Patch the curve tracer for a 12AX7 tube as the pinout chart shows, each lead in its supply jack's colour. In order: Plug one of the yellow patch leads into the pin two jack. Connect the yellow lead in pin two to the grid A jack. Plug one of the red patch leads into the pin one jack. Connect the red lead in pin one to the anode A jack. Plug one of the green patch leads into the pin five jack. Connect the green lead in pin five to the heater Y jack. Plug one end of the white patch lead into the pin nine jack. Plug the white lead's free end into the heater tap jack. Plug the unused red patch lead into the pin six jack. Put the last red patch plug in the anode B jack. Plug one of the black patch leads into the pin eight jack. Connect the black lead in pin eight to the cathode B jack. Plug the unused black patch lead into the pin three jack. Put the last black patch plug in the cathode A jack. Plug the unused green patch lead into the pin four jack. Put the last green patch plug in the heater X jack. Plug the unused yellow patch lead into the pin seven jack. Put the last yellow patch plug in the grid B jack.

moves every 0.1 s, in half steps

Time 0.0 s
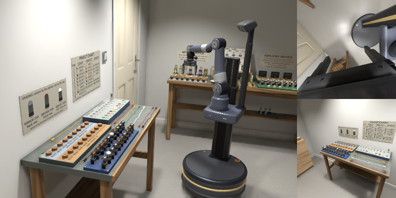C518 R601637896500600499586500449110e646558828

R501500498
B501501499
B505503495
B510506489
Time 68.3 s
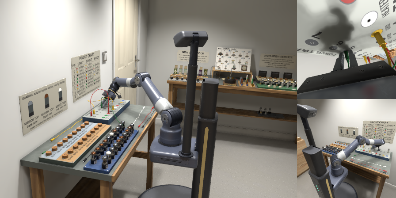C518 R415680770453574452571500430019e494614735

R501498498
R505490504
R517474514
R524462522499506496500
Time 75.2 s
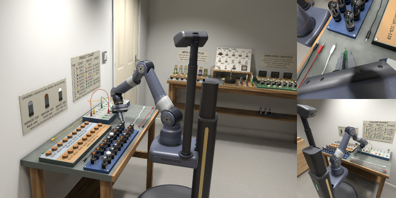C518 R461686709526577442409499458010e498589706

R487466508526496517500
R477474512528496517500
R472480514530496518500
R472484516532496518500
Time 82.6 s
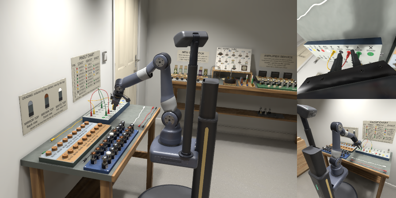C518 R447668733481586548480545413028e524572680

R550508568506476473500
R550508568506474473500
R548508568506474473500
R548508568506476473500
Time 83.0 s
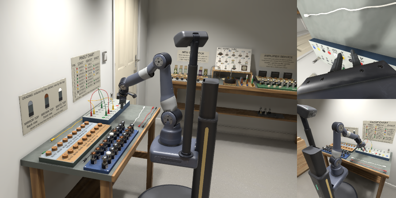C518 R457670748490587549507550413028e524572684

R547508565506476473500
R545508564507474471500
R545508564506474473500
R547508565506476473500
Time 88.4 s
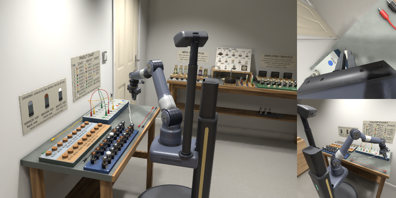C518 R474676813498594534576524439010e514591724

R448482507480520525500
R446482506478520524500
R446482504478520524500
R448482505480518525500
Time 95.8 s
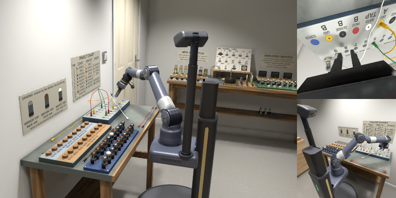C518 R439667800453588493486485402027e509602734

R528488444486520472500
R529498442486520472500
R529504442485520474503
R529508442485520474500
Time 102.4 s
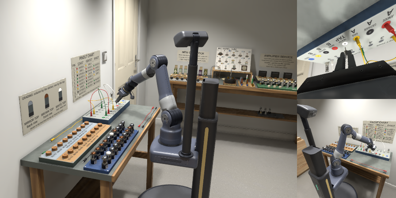C518 R442671774443578526457498410010e519578704

R487522507510494509500
R494512505
R497502501501500503500
hold
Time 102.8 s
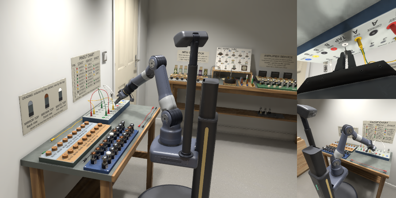C518 R441674775439574528458499409010e518579706

hold
hold
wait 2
R501502498
R499506497502500501500
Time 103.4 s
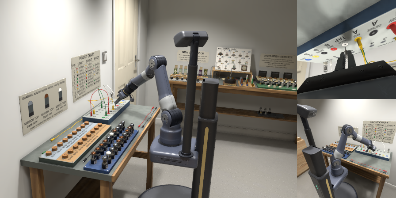C518 R441674775439574528458499409010e518579706

R499510497504500501500
R498510499
R498510499
R500510500
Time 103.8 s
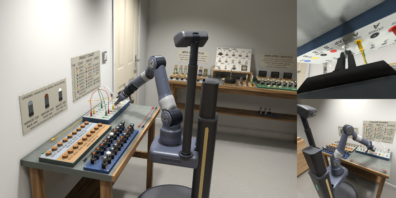C518 R440676775439574529458501409010e517580707

R501510498
R501510498
R501512498
R501516498
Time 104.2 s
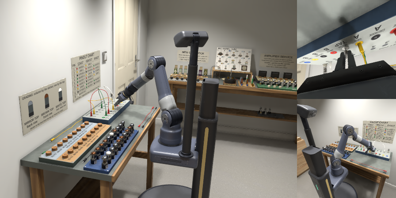C518 R440678775438573529458501409010e516581707

R501518498
R501520498
R501522498
R501526498
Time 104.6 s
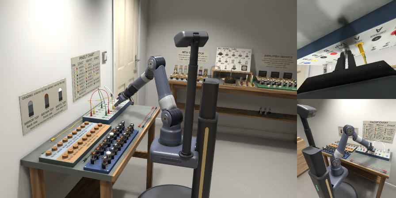C518 R440679775438572530458501409010e516581708

R501530498
R501534498
R501532498
R501536498
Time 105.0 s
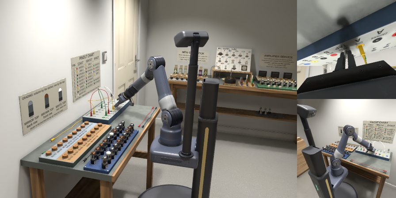C518 R440680775437571530458501409010e516581709

R500502500497500497500
hold
hold
hold
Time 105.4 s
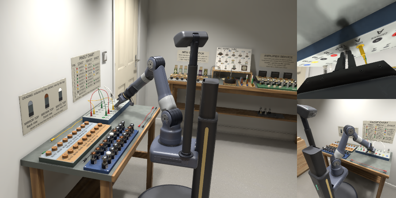C518 R440680775438573529458500409010e516581709

hold
hold
R500500500499498497500
hold
R500500500501500498500
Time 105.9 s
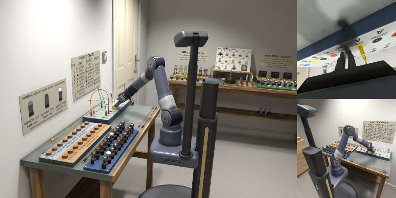C518 R440680775438573528459500409010e516581709

hold
hold
R500500500500500500510
R500500500500500500509
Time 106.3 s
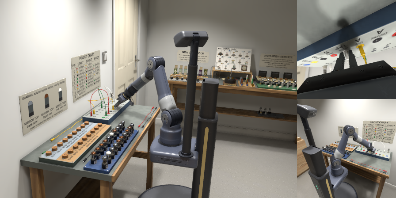C518 R440680775438573529458500409020e516581709

hold
hold
R503496497
R513484493
R524472491501498498500
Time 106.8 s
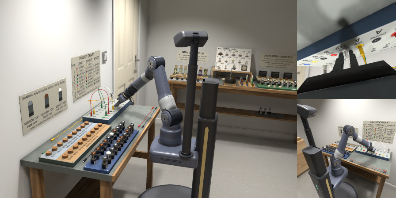C518 R441679775438573529458501409019e517581707

R535468496503494490500
R541470504507488485504
R541472511510482480500
R543476516512478474506
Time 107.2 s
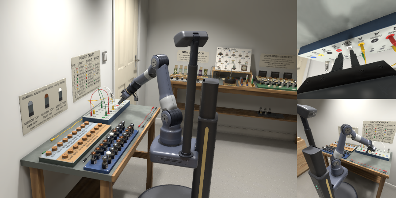C518 R449672775444578527467509406023e522577703

R542476520513478473500
R542478520513478473500
R544480520512480474500
R546484521512480474504
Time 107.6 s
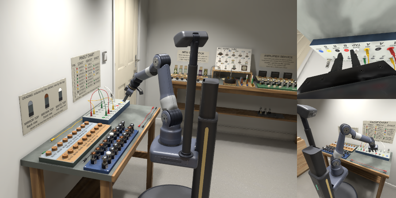C518 R459668779456586527486523404026e525576702

R546490521513478473500
R546496521513478473500
R546502521512478474500
R545508523512478474500
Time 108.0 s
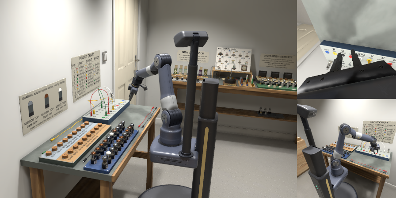C518 R469667784469591529508533406030e526576702

R545510523513478473500
R546510521513480473500
R546510521512480474500
R544510520512478474500
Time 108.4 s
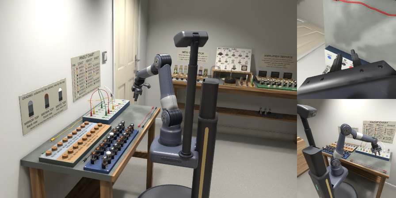C518 R479669789482593533531537412030e526577704

R544510520513478473500
R544510520513478473500
R543510522512480474500
R543508522512480474500
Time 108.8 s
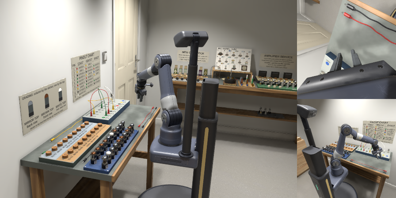C518 R489672794495591540552537423030e526577705

R542508520512478474500
R542510520513478473500
R544510520513478473500
R546510521512478474500
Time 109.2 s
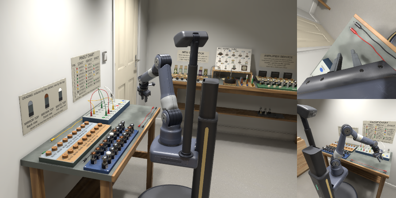C518 R499674799506587549571531437030e527577706

R546510521514478475500
R541510521514478475500
R540514519513480473500
R535518515513480473500
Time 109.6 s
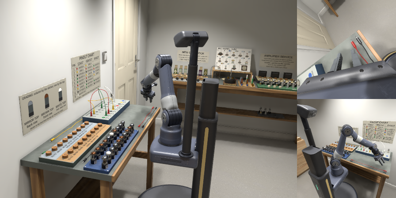C518 R508677803513580558586520452030e528578708

R529522513512478474500
R524526510512478476500
R517526507511482478500
R513522506510484480500
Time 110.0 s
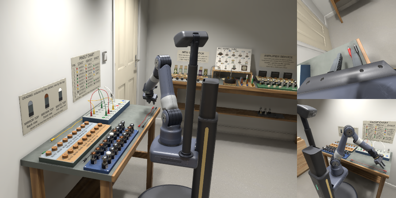C518 R514682806517572568594507468030e527580712

R509518505507486483500
R510514503506490489500
R506506502504496495500
hold
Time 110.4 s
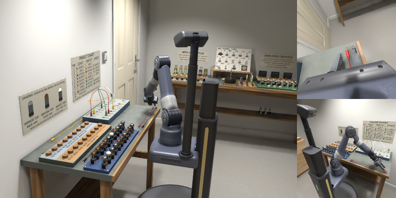C518 R515685807518567572597500475030e526581715

hold
hold
R501510509498500499491
R505522516498500499488
